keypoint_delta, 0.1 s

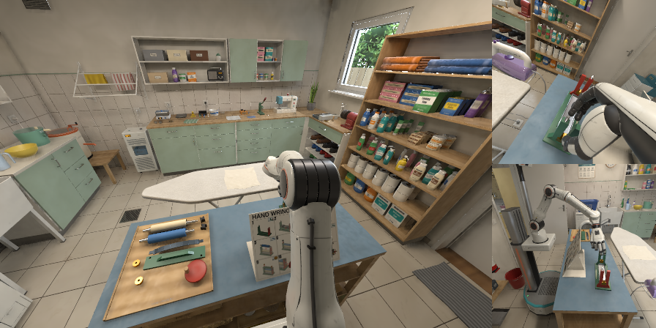R 244 653 722, -4 97 22, 99 1 13, 47, tips 21 32 176, 33 100 178, 9 101 178, -14 57 94, -30 56 84. Base. Camera 816, 0 53 85, 100 0 0

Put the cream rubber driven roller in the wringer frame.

R489446500494502491502502498t500500500i500500500m500500500r500500500l500500500 B500500500
